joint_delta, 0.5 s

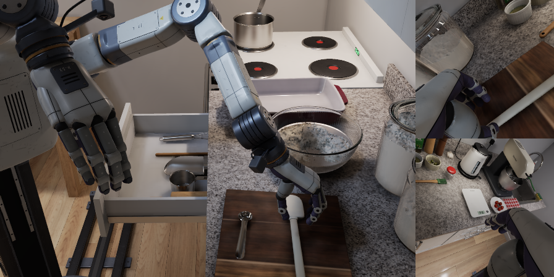R joints 122 12 -87 66 -95 90 -126, 624 -12 550, 0 0 -100, 100 0 0, 96, tips 15 -12 123, 21 106 124, 4 106 125, -13 107 122, -28 104 102. L joints -58 140 31 82 81 -43 87, 682 386 233, 6 -8 -100, -80 -61 0, 35, tips 15 -22 124, 21 -72 126, 4 -72 126, -13 -72 122, -28 -74 109. Torso joints 711. Base. Camera 1110 -230 908, -64 55 -54, 66 75 -2

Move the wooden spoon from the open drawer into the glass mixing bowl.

R500500500501500500500500 L515498504501514488483501t500500500i500500500m500500500r500500500l500500500 B500500500
